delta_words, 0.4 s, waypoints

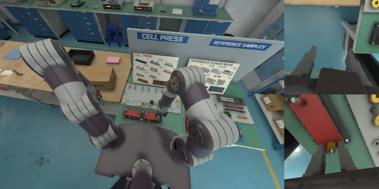R 136 741 254, 0 100 0, 50 0 87, 30. L -330 649 330, 0 100 1, 95 1 -32, 67. Base. Camera 1640, 0 85 53, 100 0 0

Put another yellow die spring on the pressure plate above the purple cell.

R right 22 up 39 away 18 tipaway 0 L near 1 B500500500
